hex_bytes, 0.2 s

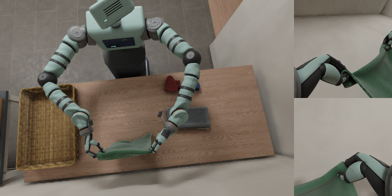R -229 813 -110, 83 30 -47, -44 -18 -88, 0, tips 13 36 103, 18 47 105, 3 45 104. L 16 773 -88, -48 52 -70, 30 85 43, 0, tips 14 -35 103, 19 -48 105, 3 -47 104. Base. Camera 1186, -1 98 20, 100 1 0

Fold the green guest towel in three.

76077D7ED8597E97F1FFF8008008008008008008008008008558BC8027D483C824FFF800800800800800800800800800800800800
